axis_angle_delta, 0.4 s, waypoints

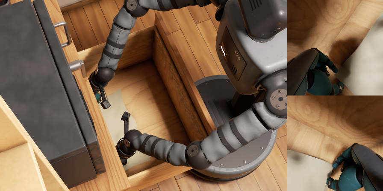R 500 -194 469, -20 4 -98, 95 -21 -21, 13, tips 15 27 124, 15 66 125, 7 44 74, -10 40 66, -21 39 59. L 497 58 471, -16 21 -96, -96 20 21, 13, tips 15 -27 124, 15 -66 125, 6 -44 74, -10 -40 66, -21 -39 59. Camera 580 446 2126, -15 -33 -93, -93 38 1

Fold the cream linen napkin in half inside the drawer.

right position: -5.4 0.1 1.0; rotation: 0.26 0.97 -0.04 2.9; gripper: 0.9; thumb: 0.0 0.4 -0.1; index: 0.0 -0.5 0.0; middle: 0.0 0.0 -0.1; ring: 0.0 0.0 -0.1; little: 0.0 -0.1 0.0
left position: -6.7 -0.5 1.0; rotation: 0.34 0.94 -0.02 2.8; gripper: 0.8; thumb: 0.0 -0.3 0.0; index: 0.0 0.4 -0.1; middle: 0.0 0.0 0.0; ring: 0.0 0.0 0.0; little: 0.0 -0.1 -0.1
